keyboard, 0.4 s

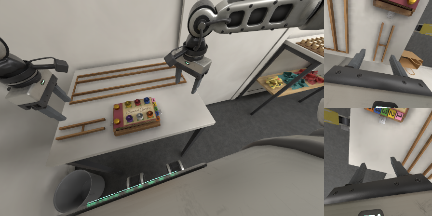R 94 298 319, 0 100 0, -70 0 72, 70. L -333 298 210, 0 100 0, 26 0 -96, 70. Base. Head -17 55. Camera 1205, 0 82 57, 100 0 0

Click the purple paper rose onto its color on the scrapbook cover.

esc
